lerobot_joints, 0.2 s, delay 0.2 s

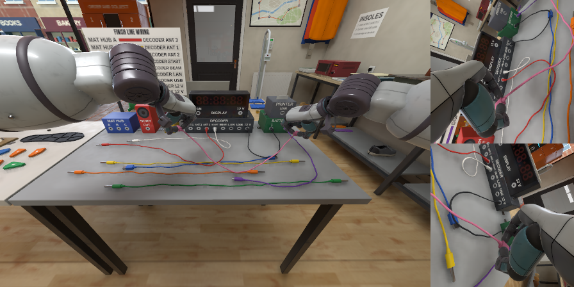R joints 136 68 -93 114 62 -56 8, 797 -341 101, 34 -33 -88, 78 62 7, 2, tips 24 42 132, 27 73 135, 8 56 79. L joints 141 52 -91 124 60 -71 28, 731 133 158, 37 31 -88, -74 67 -7, 2, tips 24 -42 133, 27 -73 135, 9 -56 79. Torso joints 278. Base. Head 0 33. Camera 267 0 397, 84 0 -55, 0 -100 0
{"right_j1.pos": 135.8, "right_j2.pos": 68.3, "right_j3.pos": -93.5, "right_j4.pos": 113.6, "right_j5.pos": 62.3, "right_j6.pos": -56.1, "right_j7.pos": 7.6, "right_grip.pos": 1, "right_thumb_x.pos": 23.9, "right_thumb_y.pos": 42.4, "right_thumb_z.pos": 132.4, "right_index_x.pos": 27.0, "right_index_y.pos": 73.4, "right_index_z.pos": 135.3, "right_middle_x.pos": 8.4, "right_middle_y.pos": 55.5, "right_middle_z.pos": 78.5, "left_j1.pos": 141.4, "left_j2.pos": 51.9, "left_j3.pos": -91.3, "left_j4.pos": 124.3, "left_j5.pos": 59.6, "left_j6.pos": -70.9, "left_j7.pos": 27.9, "left_grip.pos": 2, "left_thumb_x.pos": 24.0, "left_thumb_y.pos": -42.3, "left_thumb_z.pos": 132.5, "left_index_x.pos": 26.7, "left_index_y.pos": -73.4, "left_index_z.pos": 135.2, "left_middle_x.pos": 8.7, "left_middle_y.pos": -56.1, "left_middle_z.pos": 78.7, "t1.pos": 278.0, "forward.pos": 0.0, "left.pos": 0.0, "turn_left.pos": 0.0, "pan.pos": 0.0, "tilt.pos": 33.1}

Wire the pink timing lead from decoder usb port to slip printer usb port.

{"right_j1.pos": 138.2, "right_j2.pos": 68.2, "right_j3.pos": -93.5, "right_j4.pos": 105.4, "right_j5.pos": 83.9, "right_j6.pos": -49.1, "right_j7.pos": -21.3, "right_grip.pos": 0, "right_thumb_x.pos": 25.6, "right_thumb_y.pos": 54.8, "right_thumb_z.pos": 126.5, "right_index_x.pos": 29.4, "right_index_y.pos": 60.3, "right_index_z.pos": 128.3, "right_middle_x.pos": 8.4, "right_middle_y.pos": 55.5, "right_middle_z.pos": 78.4, "left_j1.pos": 138.9, "left_j2.pos": 43.6, "left_j3.pos": -89.8, "left_j4.pos": 113.5, "left_j5.pos": 65.7, "left_j6.pos": -60.1, "left_j7.pos": 13.0, "left_grip.pos": 0, "left_thumb_x.pos": 26.0, "left_thumb_y.pos": -54.2, "left_thumb_z.pos": 126.6, "left_index_x.pos": 28.8, "left_index_y.pos": -61.5, "left_index_z.pos": 129.1, "left_middle_x.pos": 8.7, "left_middle_y.pos": -56.2, "left_middle_z.pos": 78.7, "t1.pos": 281.0, "forward.pos": 0.2, "left.pos": -0.1, "turn_left.pos": 0.0, "pan.pos": 0.0, "tilt.pos": 33.1}
